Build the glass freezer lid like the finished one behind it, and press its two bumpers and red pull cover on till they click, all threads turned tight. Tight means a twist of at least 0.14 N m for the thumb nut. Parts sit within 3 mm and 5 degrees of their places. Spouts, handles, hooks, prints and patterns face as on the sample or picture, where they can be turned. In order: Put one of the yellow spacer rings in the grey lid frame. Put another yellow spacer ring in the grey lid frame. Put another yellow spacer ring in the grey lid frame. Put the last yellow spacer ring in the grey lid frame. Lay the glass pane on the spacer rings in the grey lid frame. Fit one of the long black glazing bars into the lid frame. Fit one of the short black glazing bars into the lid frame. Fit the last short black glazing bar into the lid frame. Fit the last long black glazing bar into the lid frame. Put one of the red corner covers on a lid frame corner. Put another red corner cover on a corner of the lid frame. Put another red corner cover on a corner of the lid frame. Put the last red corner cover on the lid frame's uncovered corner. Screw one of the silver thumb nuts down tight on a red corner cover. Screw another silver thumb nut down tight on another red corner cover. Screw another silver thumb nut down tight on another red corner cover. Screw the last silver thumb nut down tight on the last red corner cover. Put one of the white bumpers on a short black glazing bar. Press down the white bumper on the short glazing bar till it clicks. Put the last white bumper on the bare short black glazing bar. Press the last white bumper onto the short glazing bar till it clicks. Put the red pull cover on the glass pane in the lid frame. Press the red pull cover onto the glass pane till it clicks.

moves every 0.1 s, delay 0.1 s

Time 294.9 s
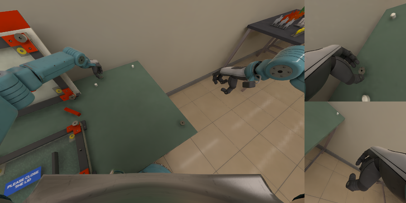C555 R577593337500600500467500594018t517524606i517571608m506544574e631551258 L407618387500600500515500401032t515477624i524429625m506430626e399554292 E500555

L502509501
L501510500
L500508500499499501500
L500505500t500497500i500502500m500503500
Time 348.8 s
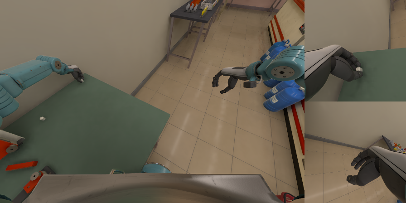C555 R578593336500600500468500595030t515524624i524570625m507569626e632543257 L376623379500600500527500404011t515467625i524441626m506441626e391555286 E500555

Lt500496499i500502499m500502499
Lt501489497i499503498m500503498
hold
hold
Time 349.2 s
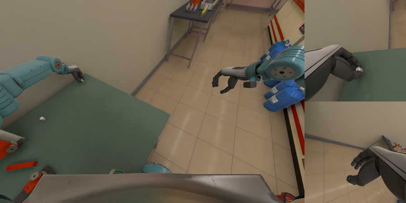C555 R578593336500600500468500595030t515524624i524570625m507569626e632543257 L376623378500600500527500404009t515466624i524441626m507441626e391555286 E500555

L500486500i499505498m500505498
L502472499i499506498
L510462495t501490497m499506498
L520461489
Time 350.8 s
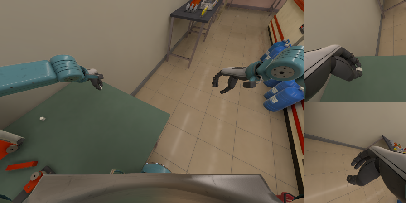C555 R578593336500600500468501595030t515524624i524570625m507569626e632542257 L429603340500600501527501404008t515465624i525442625m506442625e377544272 E500555

L518498455e495497493
L513498461
L509499469
L506499477
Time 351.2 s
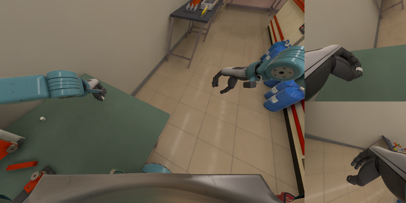C555 R578593336500600500468500595030t515524624i524570625m507569626e632542257 L435602324500600501527501404008t515465624i525442625m506442625e375544269 E500555

L503499488
L501500496
hold
hold
B500500502
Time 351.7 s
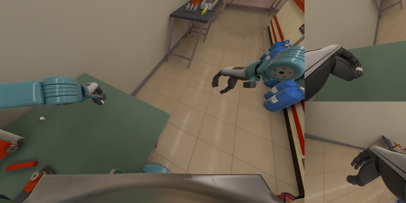C555 R578593336500600500468501595030t515524624i524570625m507569626e632542257 L436602320500600500527500404008t515465624i525442625m506442625e375544269 E500555

B499500507
B499499515
B499499523
L500500500500499500500 B498499531
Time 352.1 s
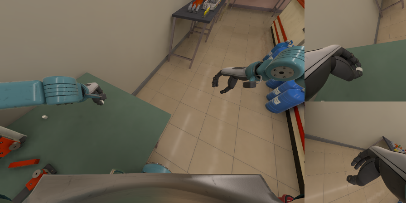C555 R578593336500600500468500595030t515524624i524570625m507569626e631542259 L436602321500600500527500404008t515465624i525442625m506442625e374544268 E500555

B497499538
B497499544
B497499551
B497499557
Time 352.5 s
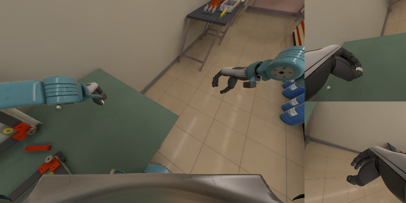C555 R578593336500600500468501595030t515524624i524570625m507569626e631542260 L436602320500600500528500404008t515465624i525442625m506442625e374545266 E500555

B496498562
B496498567
B496498572
B496498575
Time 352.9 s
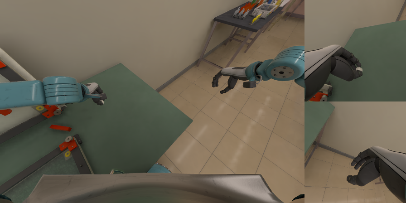C555 R578593336500600499468501595030t515524624i524570625m507569626e630542261 L436602320500600500528500404008t515465624i525442625m506442625e373545265 E500555

B495498578
B495498580
B495498581
B495498581
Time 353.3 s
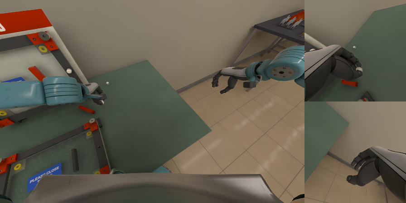C555 R578593336500600499468501595030t515524624i524570625m507569626e630542261 L436602320500600500528500404008t515465624i525442625m506442625e373545265 E500555

B495497581
B495497581
B495498579
B495498576
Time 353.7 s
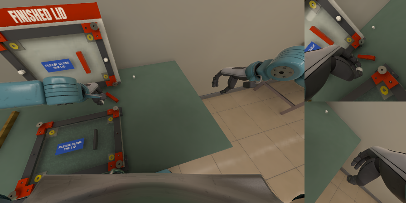C555 R578593336500600499468501595030t515524624i524570625m507569626e630542261 L436602320500600500528500404008t515465624i525442625m506442625e373545265 E500555

B496498573
B496498569
B496498564
B496499559
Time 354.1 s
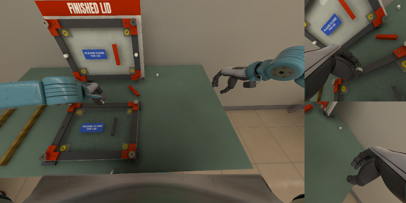C555 R578593336500600499468501595030t515524624i524570625m507569626e631542260 L436602320500600500528500404008t515465624i525442625m506442625e374545266 E500555

B497499554
B497499548
B498499541
B498499534
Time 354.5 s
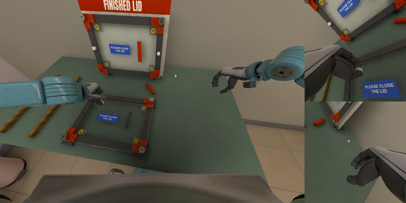C555 R578593336500600499468501595030t515524624i524570625m507569626e631542259 L436602320500600500528500404008t515465624i525442625m506442625e374545267 E500555

B498499526
B499499518
B500500511
hold
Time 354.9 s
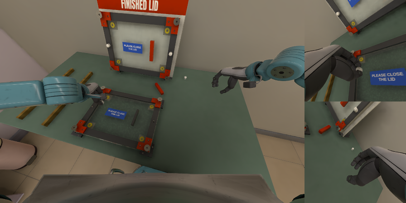C555 R578593336500600500468501595030t515524624i524570625m507569626e632542258 L436602320500600500528500404008t515465624i525442625m506442625e375545269 E500555

hold
Lt502486496i498507498
hold
hold
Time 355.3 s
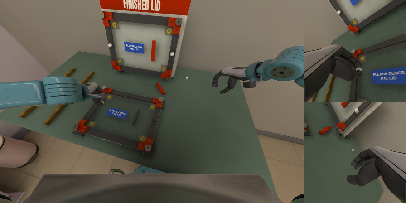C555 R578593336500600500468500595030t515524624i524570625m507569626e632542257 L436602320500600500528500404008t516465624i524442626m506442625e375545269 E500555

L490503502
L479506504
L469508506
L466510507
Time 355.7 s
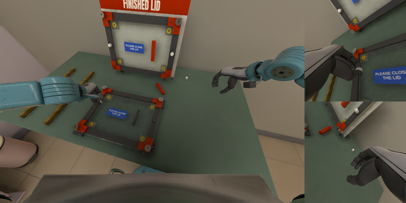C555 R578593336500600500468500595030t515524624i524570625m507569626e632542257 L431604321500600500528500404008t516465625i524442626m506442625e372545263 E500555

L469513506
L476516504
L486517503
L494516501
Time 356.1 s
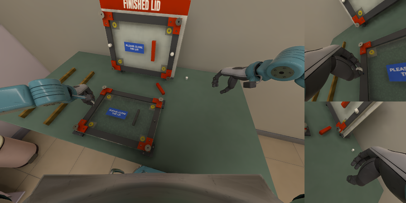C555 R578593336500600500468500595030t515524624i524570625m507569626e632542257 L419610324500600500528500404008t516465625i524442626m506442625e369545255 E500555

L499509501
L500503500
hold
hold
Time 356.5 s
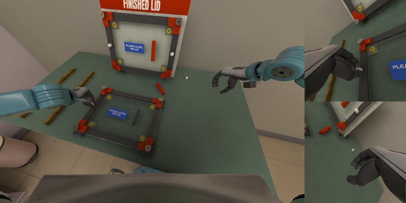C555 R578593336500600500468500595030t515524624i524570625m507569626e632542257 L418613324500600500528500404008t516465625i524442626m506442625e369546255 E500555

L501501499
L501502498
L501503498t500487495i498508497m500505498
L500505499
L500506500
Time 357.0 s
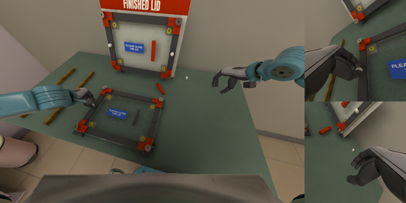C555 R578593336500600500468500595030t515524624i524570625m507569626e632542257 L418614323500600500528500404008t515465624i524442626m506442626e369547255 E500555

L500506500
L500500500
hold
hold
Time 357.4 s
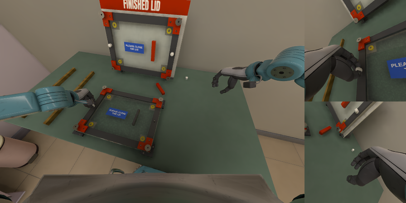C555 R578593336500600500468500595030t515524624i524570625m507569626e632542257 L418615323500600500528500404008t515465624i524442625m507442625e369547256 E500555

hold
hold
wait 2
L500499501
L500498501t503486496
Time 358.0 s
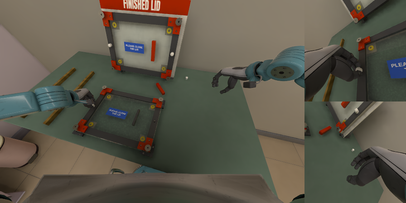C555 R578593336500600500468500595030t515524624i524570625m507569626e632542257 L418615323500600500528500404008t515465624i524442625m507442626e369547255 E500555

L501498501
L501499501
L500502501t501490497i499505498m500504498
L500505500
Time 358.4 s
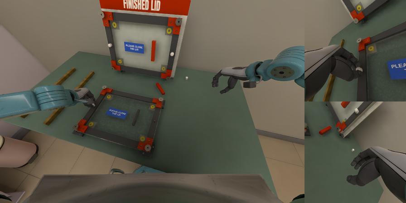C555 R578593336500600500468500595030t515524624i524570625m507569626e632542257 L418614324500600500528500404008t515465624i524442625m507442626e369547256 E500555

L500506500
L500506500
L500506500
L500505500
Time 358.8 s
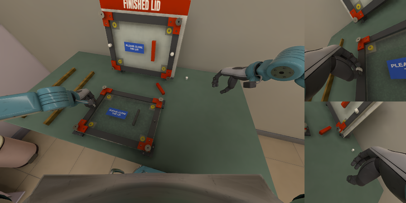C555 R578593336500600500468500595030t515524624i524570625m507569626e632542257 L418616324500600500528500404009t515465624i524442625m507441625e369548256 E500555

L500500500t502489496i499506498
Lt502488496m500505498
hold
Li498506498
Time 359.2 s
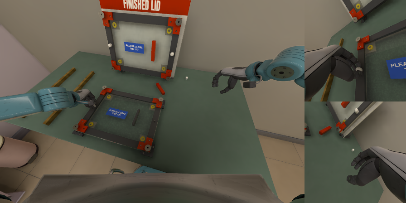C555 R578593336500600500468501595030t515524624i524570625m507569626e632542257 L418616324500600500528500404009t515465624i524442625m507441625e369548256 E500555

hold
hold
Lt502491498i499505499m499504499
Lt501496499i500502499m500502499
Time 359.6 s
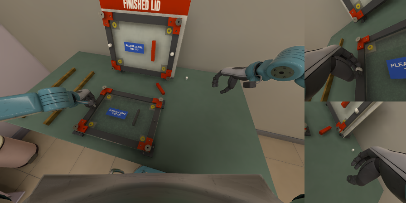C555 R578593336500600500468500595030t515524624i524570625m507569626e632542257 L418616324500600500528500404009t515465624i524442625m507441625e369548256 E500555

Lt500501500i500500499m500499500
Lt500501500i500499500
Lt500502500i500498500m500498500
Lt500502500i500497500m500497500
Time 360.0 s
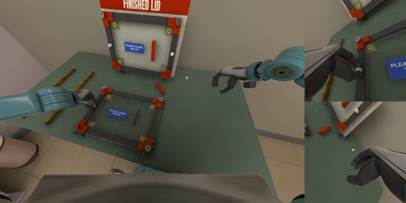C555 R578593336500600500468500595030t515524624i524570625m507569626e632542257 L418616324500600500528500404012t515467624i524440625m507440625e369548256 E500555

Lt500502500i500497500m500497500
Li500497500m500497500
L500499500
L500496500
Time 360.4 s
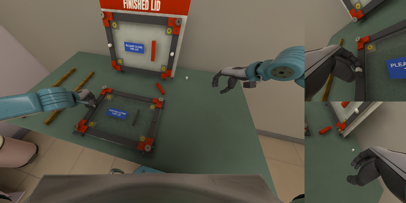C555 R578593336500600500468500595030t515524624i524570625m507569626e632542257 L418617324500600500528500404017t515469624i524437625m507437625e369548256 E500555

L499493500t500497500i500502500m500503500
L499493500t500495500i500504500m500505500
L500495501t500495500i500505500m500505500
Lt500495500i500505500m500506500
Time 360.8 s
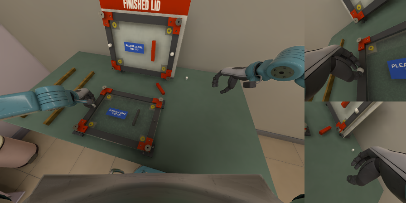C555 R578593336500600500468500595030t515524624i524570625m507569626e632542257 L418614324500600500528500404012t515466624i524439625m507440626e369547256 E500555

Lt500496500i500505500m500506500
Lt500496500i499505500m500506500
Lt500496500i499505500m500501500
Lt500499500m499502499
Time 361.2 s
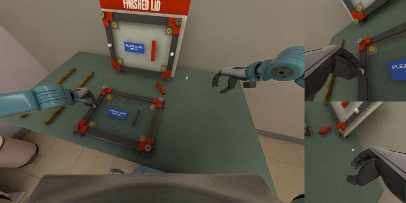C555 R578593336500600500468500595030t515524624i524570625m507569626e632542257 L418614324500600500528500404002t515462625i524445626m507445626e369547256 E500555

L500501499t500494498i499502499m499505498
Lm499505498
L500502500i500500499m500504498
L501505500t501495498i500502499m500504498
